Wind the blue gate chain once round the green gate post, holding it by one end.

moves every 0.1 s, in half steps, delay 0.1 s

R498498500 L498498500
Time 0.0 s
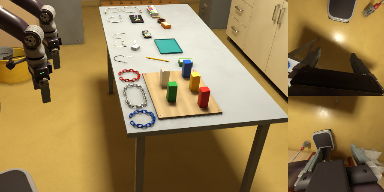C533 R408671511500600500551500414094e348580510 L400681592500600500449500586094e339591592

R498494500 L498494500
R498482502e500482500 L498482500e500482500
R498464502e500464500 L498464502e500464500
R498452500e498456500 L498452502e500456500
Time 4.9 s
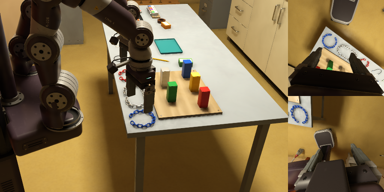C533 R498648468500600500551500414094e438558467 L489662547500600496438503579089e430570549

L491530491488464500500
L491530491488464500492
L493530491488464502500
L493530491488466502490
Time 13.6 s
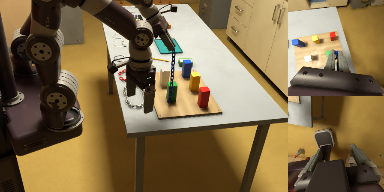C533 R498648468500600500551500414094e438558467 L534648569555582487477500403012e439576561

hold
hold
hold
hold
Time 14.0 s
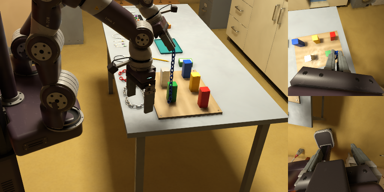C533 R498648468500600500551500414094e438558467 L534648569555582487477500403012e439577561

hold
hold
hold
L496498501
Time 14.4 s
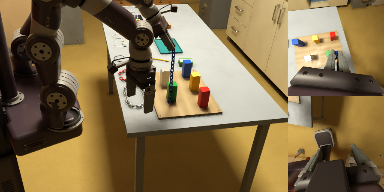C533 R498648468500600500551500414094e438558467 L534648569555582487477500403012e439576561

L489504504500502498500
L480512509
L472524520
L468532533
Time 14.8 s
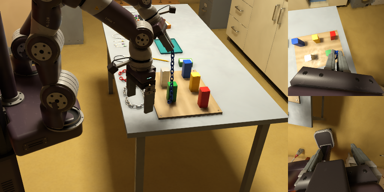C533 R498648468500600500551500414094e438558467 L532650570556582487476500403012e438576562

L474542550
L488548561
L510552562
L529550555
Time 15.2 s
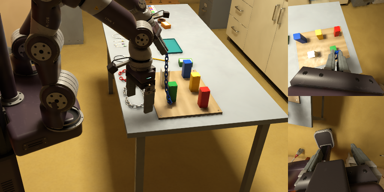C533 R498648468500600500551500414094e438558467 L528661582555582486476500403012e441581570

L548550540500498500500
L559548522502498500500
L563546498502498500500
L562546478502496502500
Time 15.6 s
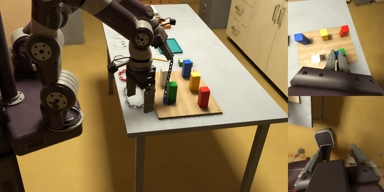C533 R498648469500600500551500414094e438558467 L538671589554583486477499403012e449592574

L553544458502496502500
L542544442502496502500
L523542433502498502500
L504542428502498502500
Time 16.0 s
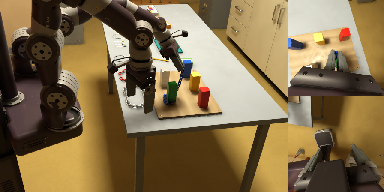C533 R498648468500600500551500414094e438558467 L550683580552585489479500402012e459606568

L479542430502498502500
L462540437502498502500
L445542451500498502500
L433542465500498502500
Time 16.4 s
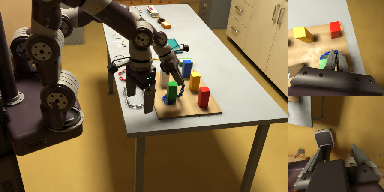C533 R498648468500600500551500414094e438558467 L545693565550586490481500402012e459603561

L427542488
L426544506500500502500
L429544523
L440544535
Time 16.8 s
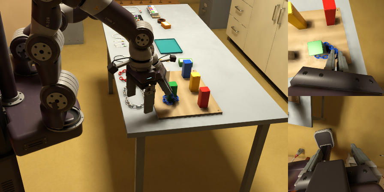C533 R498648468499600500551500414094e438558467 L530702564550586491482500402012e455602562

L455540537
L468536535
L479530527e499524520
L489528520e506522515
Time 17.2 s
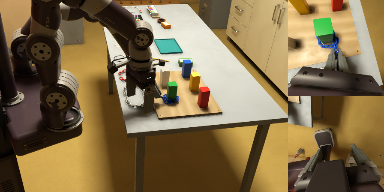C533 R498648468500600500551500414094e438558467 L522711572549586491481500402012e452607567

L492526515
L495520507
L495510503
hold
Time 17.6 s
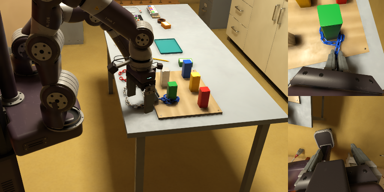C533 R498648468500600500551500414094e438558467 L521716574550586491481500402012e453611568

hold
hold
hold
hold
hold
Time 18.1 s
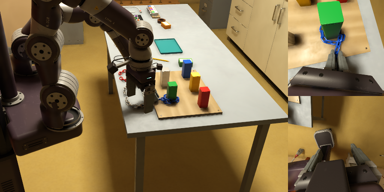C533 R498648468500600500551500414094e438558467 L521717575549586491482500402012e453611568

hold
hold
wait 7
L498500500500500500518
hold
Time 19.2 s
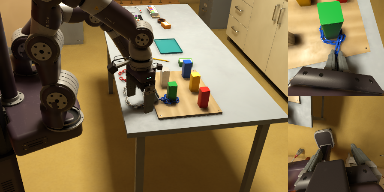C533 R498648468500600500551500414094e438558467 L521717575549587491482500402018e453611568

hold
hold
L496490501
L494476501
L488454502
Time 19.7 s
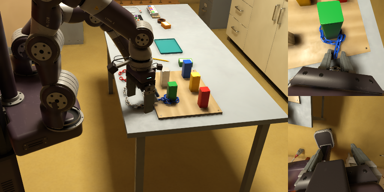C533 R498648468500600500551500414094e438558467 L521715575549587491482500402030e452609568

L479430503
L473412504500500500533
L467406505
L465408504498500502540
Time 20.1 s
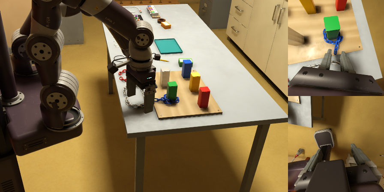C533 R498648468500600500551500414094e438558467 L516700576550586491482501402048e445594568

L467412505498500502530
L469420505500500502522
L475444502
L484466501
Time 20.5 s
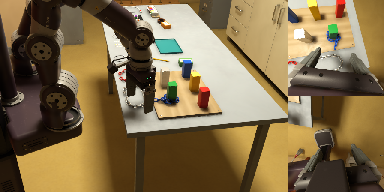C533 R498648468500600500551500414094e438558467 L510684577550586491482500402094e438582567

L492484501
hold
hold
hold
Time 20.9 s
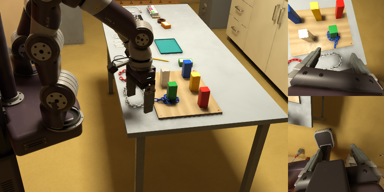C533 R498648468500600500551500414094e438558467 L509679577549587491482500402094e436579566

hold
hold
hold
hold
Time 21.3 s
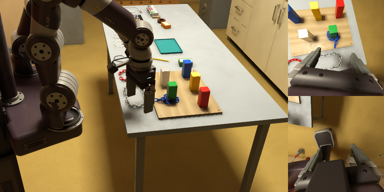C533 R498648468500600500551500414094e438558467 L509679577549587491482500402094e436579566

hold
hold
hold
hold
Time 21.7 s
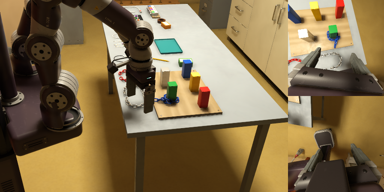C533 R498648468500600500551500414094e438558467 L509679577549587491482500402094e436579566

done
